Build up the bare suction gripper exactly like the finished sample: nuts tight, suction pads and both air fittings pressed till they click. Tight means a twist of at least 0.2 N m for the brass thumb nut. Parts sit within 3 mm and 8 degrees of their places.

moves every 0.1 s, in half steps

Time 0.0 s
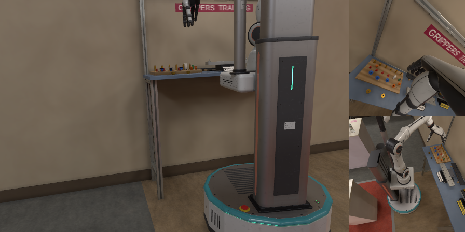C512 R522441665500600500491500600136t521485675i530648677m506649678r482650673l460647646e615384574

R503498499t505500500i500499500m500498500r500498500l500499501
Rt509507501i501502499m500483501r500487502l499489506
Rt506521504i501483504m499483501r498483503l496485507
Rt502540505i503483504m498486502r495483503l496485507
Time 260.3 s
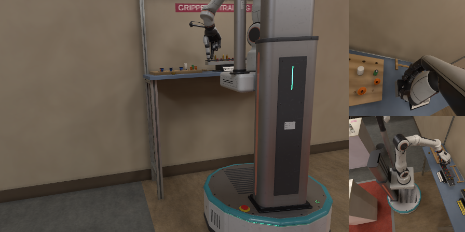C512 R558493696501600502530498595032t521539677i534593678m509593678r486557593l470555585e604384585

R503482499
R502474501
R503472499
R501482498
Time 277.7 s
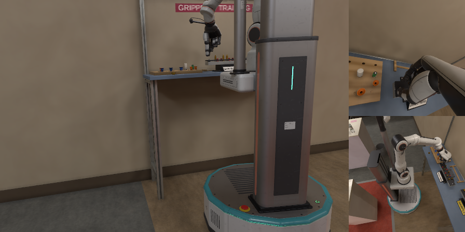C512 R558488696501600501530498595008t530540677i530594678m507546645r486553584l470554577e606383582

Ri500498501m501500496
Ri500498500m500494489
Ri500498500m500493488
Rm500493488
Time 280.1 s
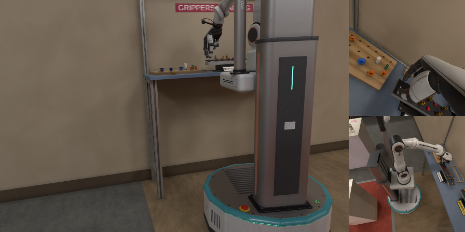C512 R559491697499600503472497596009t530540677i530592678m508548601r486553584l470554577e609383578

R504504500502470501500m500503496
R503506499499472502500m500503496
R502504501501474503500m500503497
R502504501501472503500m500503497
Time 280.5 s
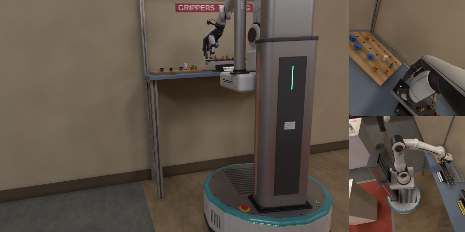C512 R560493697499600503452497588010t530540677i530592678m508552596r486553584l470554577e608383580

R504504502501468503500m500503497
R502506501501468503500m500503497
R500506500501470503500m500503497
R488502489499480502500m500503497
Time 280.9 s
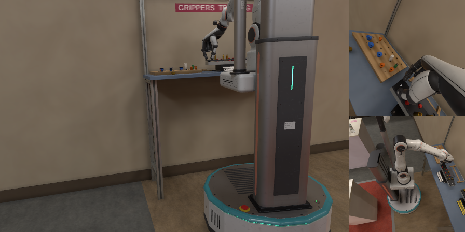C512 R559494697497600503434496575012t530540677i530592678m508556592r486553584l470554577e608384584

R472500476
R482500470
R510500473
R525498491
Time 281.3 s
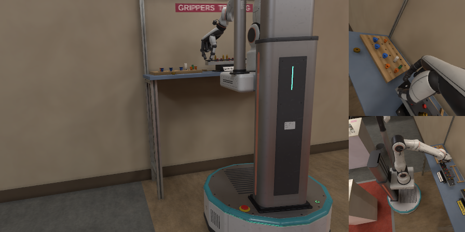C512 R558494692497600503433496574013t530540677i530592678m508557591r486553584l470554577e608383581

R522498510
R518500521500500500500
R524500524
R532500517
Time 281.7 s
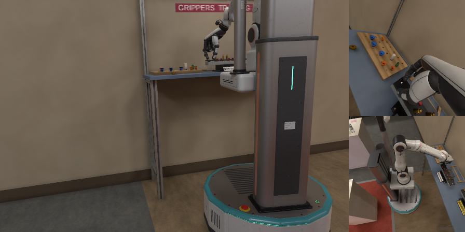C512 R562494696497600503433496574013t530540677i530592678m508557591r486553584l470554577e608383583

R536500505
R519500510
R496498529
R477498535
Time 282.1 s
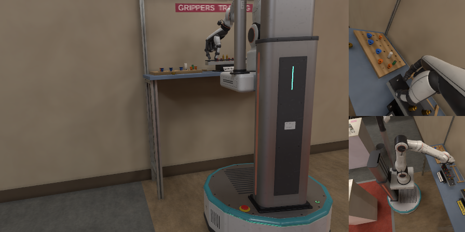C512 R565494700497600502433496574023t533530679i530591678m508557590r486553584l470554577e608384586

R468496530t497510498
R469496515t495526494
R477496497t495541491
R478496486
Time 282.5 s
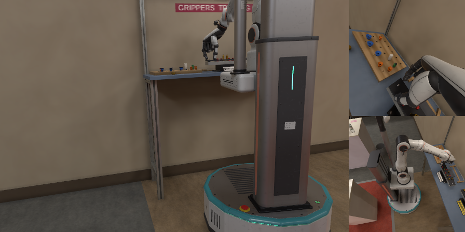C512 R560494700498600501433498574029t529524679i530591678m508557590r486553584l470554577e607384589

R472496485t498539491
R463494494t502535492
R460494503t505531492
R475494496t506530493
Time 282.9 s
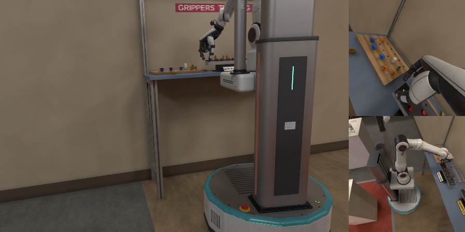C512 R554494697498600501433498574021t533533678i530592678m508557590r486553584l470554577e607384587

R500496479t506529493
R519496474t503527493
R527496476t504524492
R525498491t498516493
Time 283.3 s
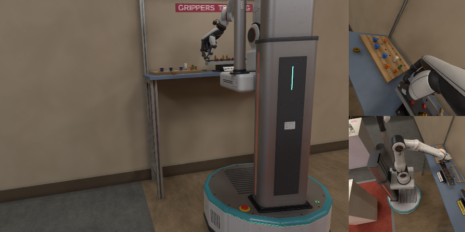C512 R558494692497600503433495574000t537562670i530591678m508557590r486553584l470554577e608383580

R520500509t492509496
R518500521t490505498
R524500522
R533498515
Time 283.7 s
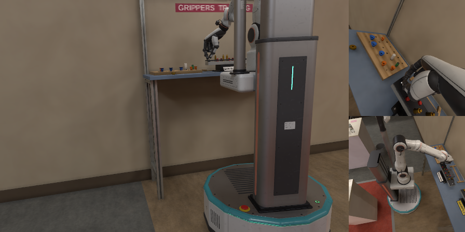C512 R563494696497600503433496574000t528569667i530591678m508557590r486553584l470554577e608383583

R536498505
R518500512
R495500531
R476498537
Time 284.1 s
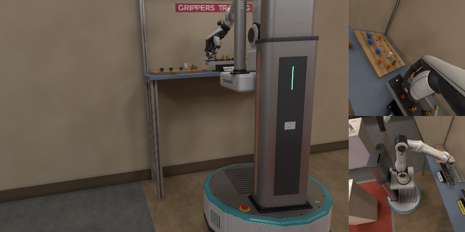C512 R564494701497600503433496574000t527569667i530591678m508557590r486553584l470554577e608384586

R469496529
R474496506
R482498486
R484498475
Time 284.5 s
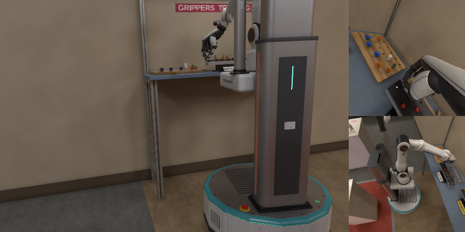C512 R559494701497600503433496574000t527569667i530591678m508557590r486553584l470554577e607384589

R477496474
R471498482
R468498492
R483498484
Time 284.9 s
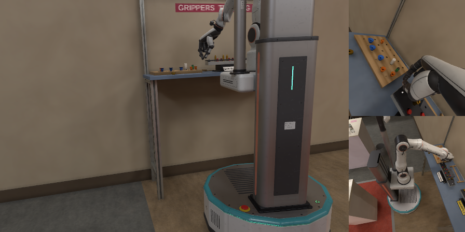C512 R553494698497600503433496574000t527569667i530591678m508557590r486553584l470554577e606384587

R506498467
R525500461
R532500470
R528500490
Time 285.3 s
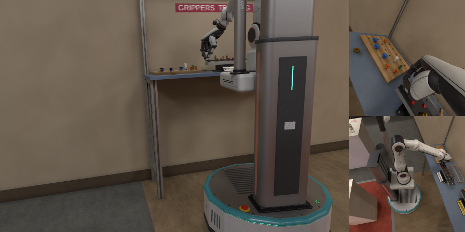C512 R558494692497600504433495574000t527569667i530591678m508557590r486553584l470554577e608383580

R522500510
R520500522
R525500525
R532500517
